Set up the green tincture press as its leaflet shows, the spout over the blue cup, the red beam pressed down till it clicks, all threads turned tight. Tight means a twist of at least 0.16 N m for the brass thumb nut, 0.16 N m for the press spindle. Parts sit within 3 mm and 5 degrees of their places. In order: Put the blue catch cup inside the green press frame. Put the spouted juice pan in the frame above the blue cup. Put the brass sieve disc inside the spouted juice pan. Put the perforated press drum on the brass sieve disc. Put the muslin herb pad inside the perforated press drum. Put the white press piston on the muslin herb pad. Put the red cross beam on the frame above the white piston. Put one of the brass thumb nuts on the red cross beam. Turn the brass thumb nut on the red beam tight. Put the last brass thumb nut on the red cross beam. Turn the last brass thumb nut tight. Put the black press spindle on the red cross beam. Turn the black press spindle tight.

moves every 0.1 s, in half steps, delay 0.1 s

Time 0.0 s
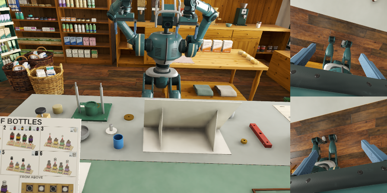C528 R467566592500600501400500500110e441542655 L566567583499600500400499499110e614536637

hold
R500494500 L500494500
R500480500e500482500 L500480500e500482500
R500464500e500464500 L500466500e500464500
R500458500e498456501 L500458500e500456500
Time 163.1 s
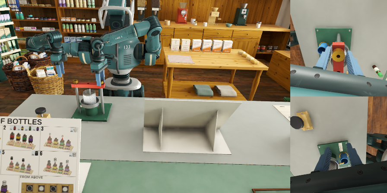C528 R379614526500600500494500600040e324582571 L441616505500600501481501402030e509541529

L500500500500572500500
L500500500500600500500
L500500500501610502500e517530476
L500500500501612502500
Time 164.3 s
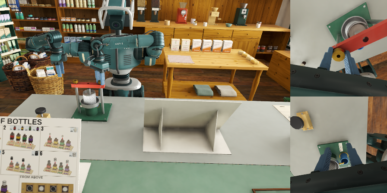C528 R379614526500600500494500600040e324582571 L440616505500600500440500580029e514559517

L503498501501612502500
L503498501500612500500e502522490
L503498501500612500500
L503498501500612500500e501520493
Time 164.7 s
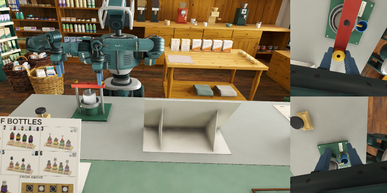C528 R379614526500600500494500600040e324582571 L441617505499600501518499598029e515565514

L502498499500612500500
L502498499500612500500e499518494
L502496499500612500500
L502496499500612500500
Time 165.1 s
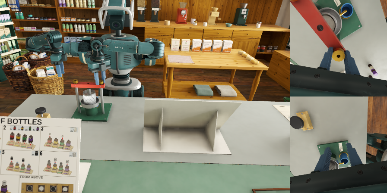C528 R379613526500600500494500600040e324582571 L441617505499600501585500553029e515569513

L501496497500612500500e500516496
L501496497500612500500
L501496497500612500500
L501496497498612501500e498512496
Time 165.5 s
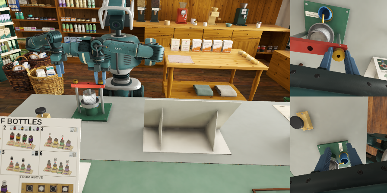C528 R379613526500600500494500600040e324582571 L441617505500600501596500473029e514574512

L499496498498612501500
L499496498500612500500
L499496498500612500500e499510498
L499496498501604502500
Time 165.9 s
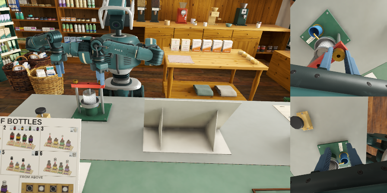C528 R379614526500600500493500600040e324582571 L441617505500600501545501411029e514577511

L499496498501566502500
hold
hold
hold
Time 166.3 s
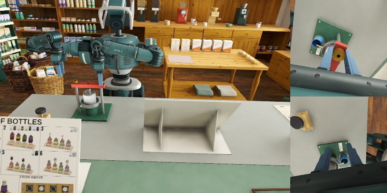C528 R379613526500600500494500600040e324582571 L441617505500600501517501402029e514578511

L497496499498478501511
L497496499498452501500
L500496500501422502500e504486503
L500500500503402501500
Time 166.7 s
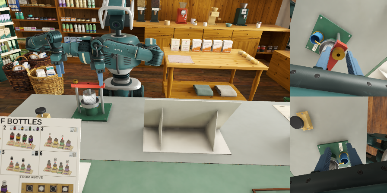C528 R379613526500600500494500600040e324581571 L441616505500600501548501412040e514576511

L500502500500392500500e502484504
L498502501500390500500
L501500502500390500500e503480505
L501500502500390500500
